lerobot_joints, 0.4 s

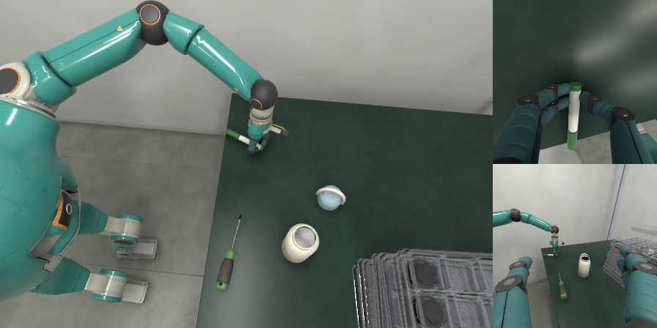R joints 47 56 38 115 -64 74 -120, 475 -265 1100, 44 90 -7, 90 -43 12, 126, tips 0 -75 146, 12 74 147, -12 74 147. L joints -56 147 71 74 -69 69 -88, 580 329 770, 0 0 -100, -41 -91 0, 10, tips 0 14 144, 12 -13 146, -12 -13 146. Torso joints 342. Camera 574 -141 1537, -3 46 -89, 100 9 2
{"right_j1.pos": 47.3, "right_j2.pos": 56.5, "right_j3.pos": 37.9, "right_j4.pos": 114.9, "right_j5.pos": -64.0, "right_j6.pos": 74.2, "right_j7.pos": -119.8, "right_grip.pos": 100, "right_thumb_x.pos": 0.0, "right_thumb_y.pos": -74.9, "right_thumb_z.pos": 145.6, "right_index_x.pos": 11.5, "right_index_y.pos": 73.6, "right_index_z.pos": 146.7, "right_middle_x.pos": -11.5, "right_middle_y.pos": 73.6, "right_middle_z.pos": 146.7, "left_j1.pos": -56.5, "left_j2.pos": 146.6, "left_j3.pos": 70.9, "left_j4.pos": 73.8, "left_j5.pos": -69.1, "left_j6.pos": 68.8, "left_j7.pos": -88.2, "left_grip.pos": 8, "left_thumb_x.pos": 0.0, "left_thumb_y.pos": 13.9, "left_thumb_z.pos": 144.5, "left_index_x.pos": 11.5, "left_index_y.pos": -13.2, "left_index_z.pos": 146.0, "left_middle_x.pos": -11.5, "left_middle_y.pos": -13.3, "left_middle_z.pos": 146.5, "t1.pos": 342.4}

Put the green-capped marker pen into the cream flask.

{"right_j1.pos": 47.3, "right_j2.pos": 56.5, "right_j3.pos": 37.9, "right_j4.pos": 114.9, "right_j5.pos": -64.0, "right_j6.pos": 74.2, "right_j7.pos": -119.8, "right_grip.pos": 100, "right_thumb_x.pos": 0.0, "right_thumb_y.pos": -74.9, "right_thumb_z.pos": 145.6, "right_index_x.pos": 11.5, "right_index_y.pos": 73.6, "right_index_z.pos": 146.8, "right_middle_x.pos": -11.5, "right_middle_y.pos": 73.6, "right_middle_z.pos": 146.8, "left_j1.pos": -50.0, "left_j2.pos": 136.8, "left_j3.pos": 72.1, "left_j4.pos": 84.1, "left_j5.pos": -69.1, "left_j6.pos": 66.8, "left_j7.pos": -88.3, "left_grip.pos": 0, "left_thumb_x.pos": 0.0, "left_thumb_y.pos": -14.1, "left_thumb_z.pos": 127.9, "left_index_x.pos": 11.5, "left_index_y.pos": 8.9, "left_index_z.pos": 135.0, "left_middle_x.pos": -11.5, "left_middle_y.pos": 9.9, "left_middle_z.pos": 135.3, "t1.pos": 342.4}
